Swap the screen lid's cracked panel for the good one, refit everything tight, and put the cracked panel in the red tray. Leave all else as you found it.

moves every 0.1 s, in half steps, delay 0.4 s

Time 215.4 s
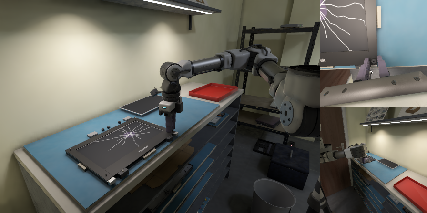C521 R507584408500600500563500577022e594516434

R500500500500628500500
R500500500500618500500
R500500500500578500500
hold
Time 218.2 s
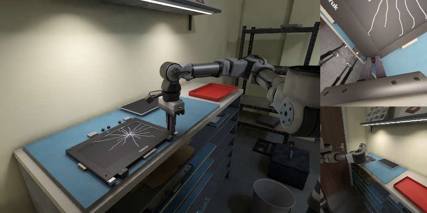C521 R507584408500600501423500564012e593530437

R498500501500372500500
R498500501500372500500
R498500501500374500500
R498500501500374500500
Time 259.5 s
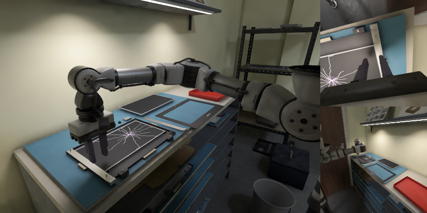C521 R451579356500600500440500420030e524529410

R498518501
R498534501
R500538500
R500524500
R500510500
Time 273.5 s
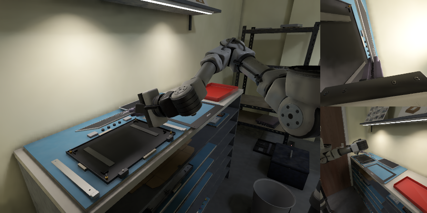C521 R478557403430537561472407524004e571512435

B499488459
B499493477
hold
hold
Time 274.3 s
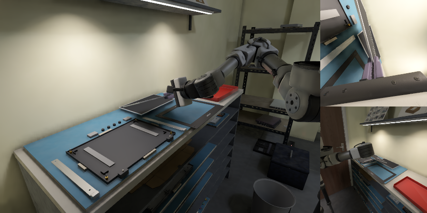C521 R502557439442537573477407529004e602512453

R543496545497496499500
R571492574496496497500
R588490588495494496500
R597490597495494494500
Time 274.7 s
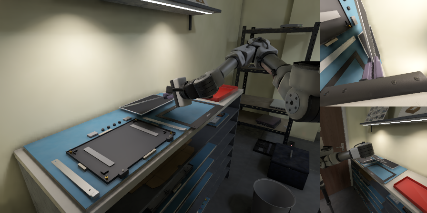C521 R503557439442538572476407529004e605512453

R599490600495494494500
R597490601495494494500e651536427
R597488601495494494500e626530422
R599490600495494494500e603502416
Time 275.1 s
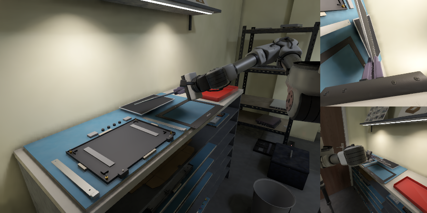C521 R522556459440544567470410532004e638512447

R598488598495494496500e574474417
R598490598495494494500e555482431
R596490599495496494500e542504451
R596490599496494493500e534524469
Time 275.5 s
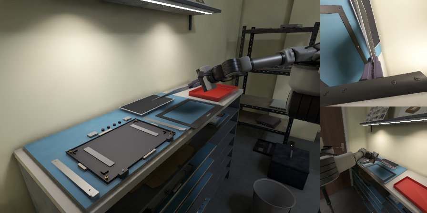C521 R539555477439549562465413535004e665515430

R597490597496494493500e527534482
R593488594497494495500e517548498
R586490589497494495500e509552509
R568492571498494496500e502540513
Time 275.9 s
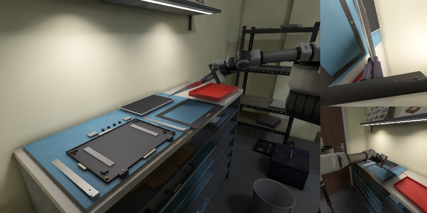C521 R561552499439556556458417537004e674514419

R551494550498496496500
R531494529
R517496516
R506498508
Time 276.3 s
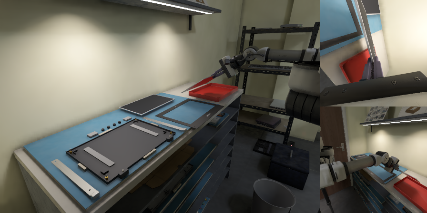C521 R577551515438560551454420538004e677524420

R502498504500498500500
hold
R499498498
hold
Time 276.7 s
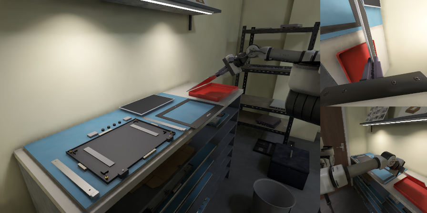C521 R581551519439561551453420538004e676525421

hold
hold
hold
hold
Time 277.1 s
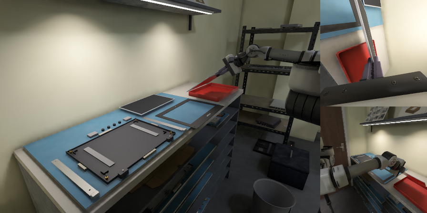C521 R581551519439561550452421538004e676526421

R510504524502500504500
R523510549505500504500
R535518577505502506500
R541520589506502508500
R546522598507502510500
R546526598507502510500
R542530591509504509500
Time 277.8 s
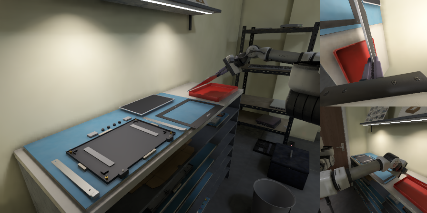C521 R584553527438559551454419537004e675531424

R537532576509504509500
R523538549509502509500
R510540524509500509500
R501540506507500510500
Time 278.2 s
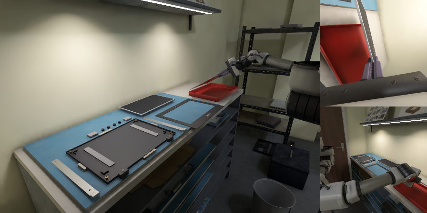C521 R593558546435553554460415534004e668543432

R500536500506500508500
R499536498506500508500
R500534500506500508500
R500526500
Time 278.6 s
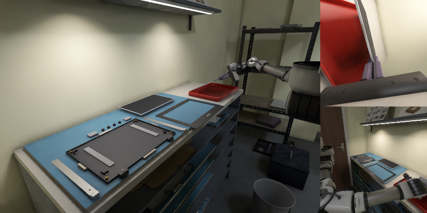C521 R596567553432546557465411530004e665553434

R500514500504500503500
R499506498
hold
hold
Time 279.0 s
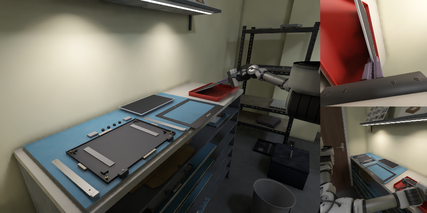C521 R596573553431541559468409527004e665560433

hold
R500500500500500500540
R500500500500500500540
R500500500500500500540
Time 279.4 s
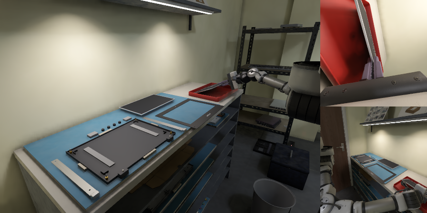C521 R596575553430540559469408526004e665562432

R500500500500500500540
R500500500500500500540
R500500500500500500534
R500498500
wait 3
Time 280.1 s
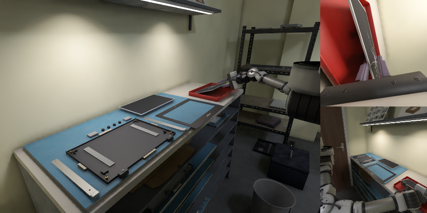C521 R596575553430540559469408526038e665562432

hold
hold
R500502500
R502506499
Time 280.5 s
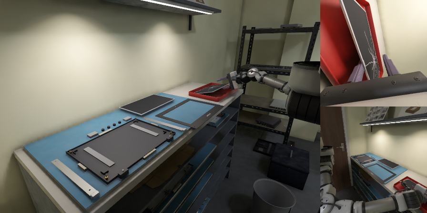C521 R596575553430540559469408526051e665562432

R501514497494500492500
R501522497483498480500
R501526497475498468500
R504532498470500464500
R505530497469502462500
R505524497470500464500
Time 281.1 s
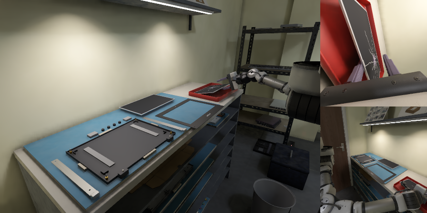C521 R596577553432544558466410529051e665558434

R504516495471500465500
R504512495473500469500
R506510495475500468500
R512512492475500468500
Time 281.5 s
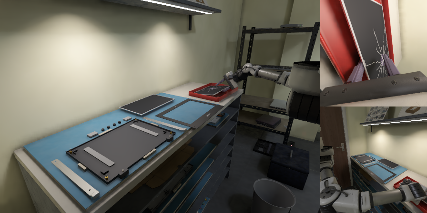C521 R597583553446570546446429545051e658544441

R512508489480500474500
R514504488
R511500490
hold
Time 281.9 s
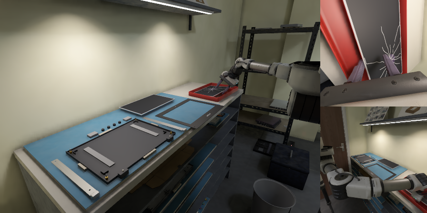C521 R598585552464588531433452557051e647536448

hold
hold
hold
R500478500
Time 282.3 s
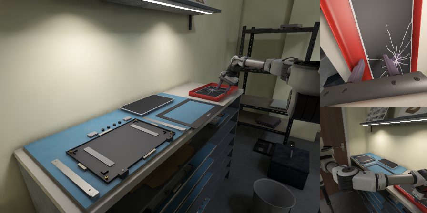C521 R600586549471592525429462560050e645534448

R497456499
R480436488505502506500e519462484
R459436472512506514500e545466470
R431446452522508525500
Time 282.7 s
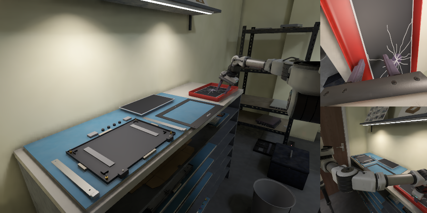C521 R600585549471592525429462560050e645534448

R406460440530510532500
R395468430534512536500
R394466429534512536500
R399466430533510535500
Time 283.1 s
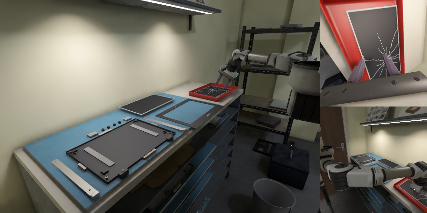C521 R593573544464587533435451558050e653528443

R405470434533510533500
R409472437531508529500e515518490
R412474437528508528500
R427474450526508525500
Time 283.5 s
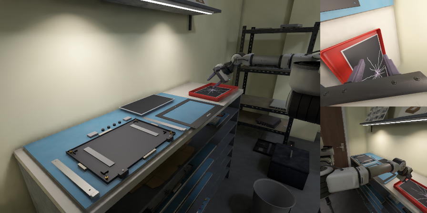C521 R570565529448563558457422546050e665525433

R446478465521506519500
R467484479515504512500
R479490486508504507500
R490496494505502504500
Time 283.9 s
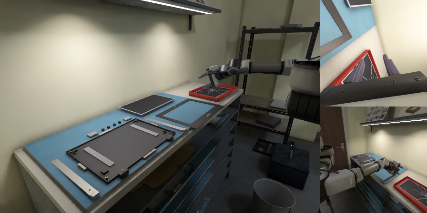C521 R554560517443541571474409531050e668536432

R496498497
hold
hold
hold
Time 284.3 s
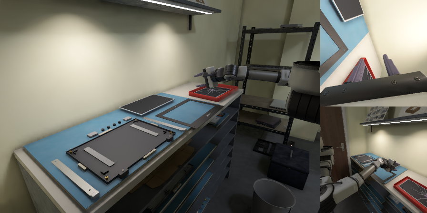C521 R550559515442534574479406527050e666546434

hold
hold
R501502502
hold
R500502500
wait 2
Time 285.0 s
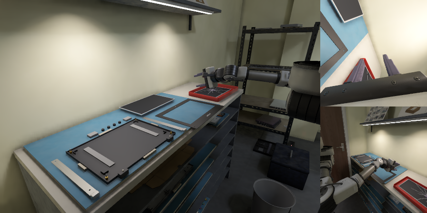C521 R550559515442534574479406527050e666546434

hold
B500502506
B500505519
B499509537
B499513553
B499515562
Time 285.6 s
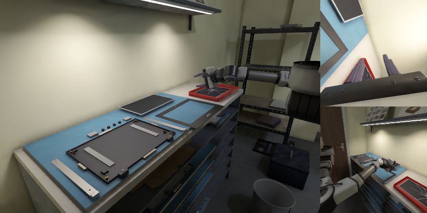C521 R549559515442534574479406527050e666546434

B499516563
B499514556
B499511543
B500506525
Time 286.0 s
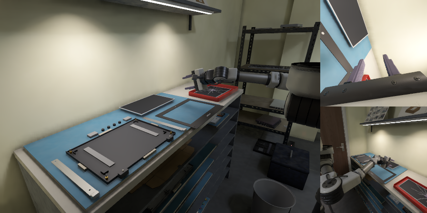C521 R517559493431534564475406523050e648546432

hold
hold
hold
hold
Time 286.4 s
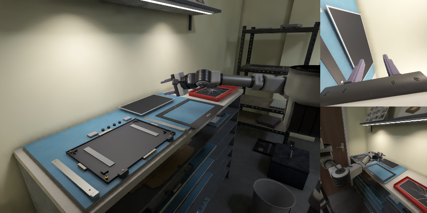C521 R497559475425534556473406520050e632547428

hold
R500500500500500500540
R500500500500500500540
R500500500500500500540
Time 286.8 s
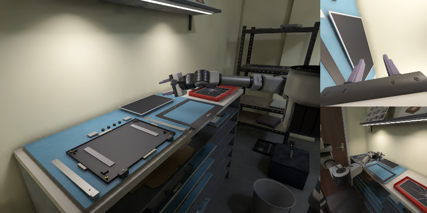C521 R498559476425534557473406520050e632547428

R500500500500500500540
R500500500500500500537
hold
hold
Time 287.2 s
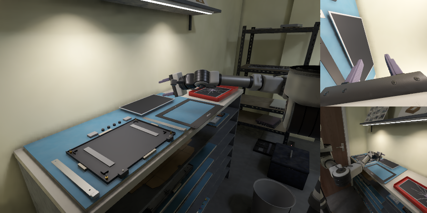C521 R498559476425534556473406520080e632546428

hold
R498504501
R494524505502500504500
R489546513506500508500
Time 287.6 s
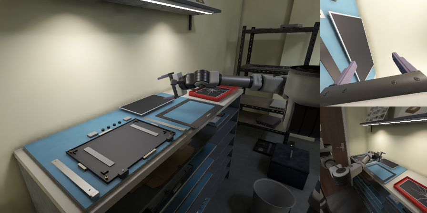C521 R498559476425534556473406520110e632546428

R483560515507500510500
R485556514507500510500
R488540508506500508500
R492524506e489558488
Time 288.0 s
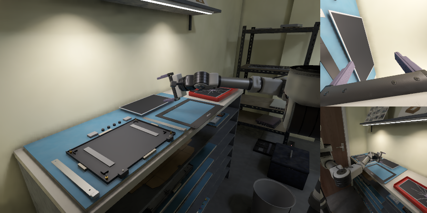C521 R497563477424531557475405519110e631553428

R487510509504500503500e481544494
R478504518
R471502522
R469502523
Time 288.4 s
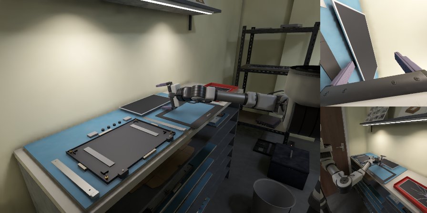C521 R494572479422525558480403515110e628568425

R469502523501502502500
R468502525
R472502521
R477502516501500502500
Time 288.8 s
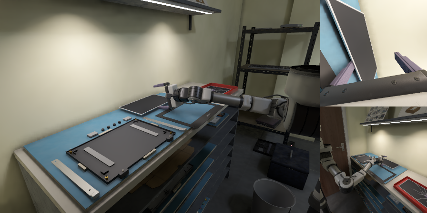C521 R490572483422524558480403514110e623570427

R482502514
R487502509
R492502506
hold
